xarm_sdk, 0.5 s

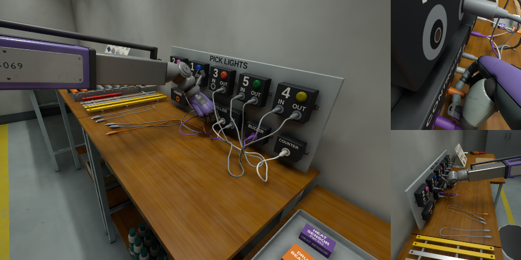R 832 -7 51, 49 9 -87, -6 -99 -14, 0, tips 15 38 105, 19 57 103, 7 33 70, -8 29 65, -17 31 57. Base. Camera 258 -513 390, 61 64 -46, 74 -67 6
arm.set_servo_cartesian([832.5, -6.8, 51.2, -170.8, -28.4, -7.9])
arm.set_gripper_position(0)
arm.move_thumb(15.3, 37.9, 104.7)
arm.move_index(19.1, 57.1, 103.1)
arm.move_middle(6.6, 32.6, 69.7)
arm.move_ring(-7.9, 28.5, 64.5)
arm.move_little(-17.0, 31.1, 56.5)
base.move(0.0, 0.0, 0.0)

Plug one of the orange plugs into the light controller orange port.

arm.set_servo_cartesian([838.4, -5.6, 51.9, -170.8, -28.5, -7.7])
arm.move_thumb(22.1, 64.5, 81.5)
arm.move_index(25.4, 33.8, 82.7)
arm.move_middle(6.6, 32.3, 70.1)
arm.move_ring(-8.1, 28.6, 63.6)
arm.move_little(-16.5, 31.1, 57.2)
base.move(0.1, 0.0, 0.0)
